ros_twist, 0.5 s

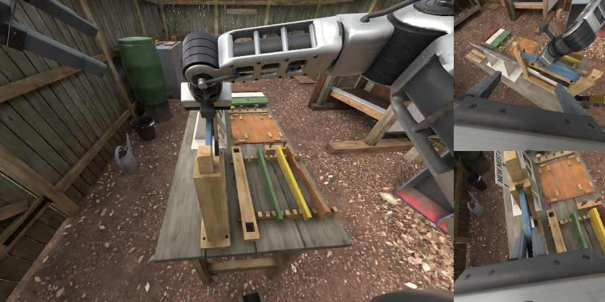R 537 -48 305, 64 -7 -77, -13 -99 -2, 12. L 460 141 484, 43 -66 -61, -90 -28 -33, 110. Base. Head -11 41. Camera 122 -17 518, 74 -15 -66, -20 -98 0

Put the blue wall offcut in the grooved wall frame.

right_twist: {linear: {x: 0.001, y: -0.001, z: -0.186}, angular: {x: 0.00, y: 0.00, z: 0.00}}
right_gripper: {position: 0.000}
left_twist: {linear: {x: 0.000, y: 0.000, z: 0.000}, angular: {x: 0.00, y: 0.00, z: 0.00}}
left_gripper: {position: 0.110}
cmd_vel: {linear: {x: 0.000, y: 0.000}, angular: {z: 0.000}}
head: {pan: 0.00, tilt: 0.00}
